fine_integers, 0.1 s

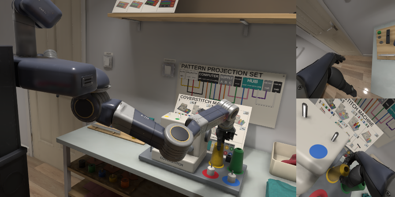R 483 -633 128, 1 0 -100, 100 -9 1, 34, tips 15 23 124, 24 72 125, 6 71 125, -10 43 56, -22 41 51. L 488 270 251, 0 0 -100, -86 -50 0, 96, tips 15 12 123, 21 -106 124, 4 -106 125, -13 -107 122, -28 -104 102. Base. Camera -527 -616 579, 92 31 -25, 34 -94 6
48344,-63337,12821,23205,21125,105,3384,1483,2289,12404,2400,7234,12505,616,7110,12484,-1005,4314,5589,-2184,4143,5064,48834,26970,25130,-27223,15673,-5,9600,1505,1200,12308,2111,-10565,12424,396,-10619,12530,-1255,-10690,12154,-2815,-10438,10222,0,0,0

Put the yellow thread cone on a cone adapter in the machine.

48337,-63259,12406,23195,21131,98,2088,1483,2189,12404,2400,7334,12505,616,7210,12484,-1017,4339,5571,-2146,4144,5062,48853,26984,25119,-27222,15669,-9,9600,1504,1197,12309,2112,-10564,12424,395,-10617,12531,-1257,-10692,12153,-2816,-10436,10223,-16,-9,-1
